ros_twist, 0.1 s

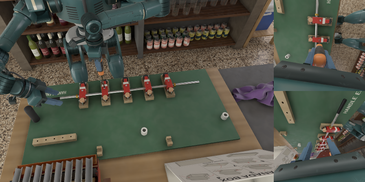R 510 -201 992, -12 60 -79, -98 -21 -1, 50. L 420 0 1037, 1 0 -100, -95 31 -1, 29. Base. Camera 1068 -27 1655, -59 18 -79, 29 96 0

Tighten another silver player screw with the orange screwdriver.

right_twist: {linear: {x: 0.000, y: 0.000, z: 0.000}, angular: {x: 0.00, y: 0.00, z: 0.00}}
right_gripper: {position: 0.050}
left_twist: {linear: {x: -0.003, y: -0.019, z: 0.071}, angular: {x: -0.08, y: 0.01, z: 0.78}}
left_gripper: {position: 0.000}
cmd_vel: {linear: {x: 0.000, y: 0.000}, angular: {z: 0.00}}
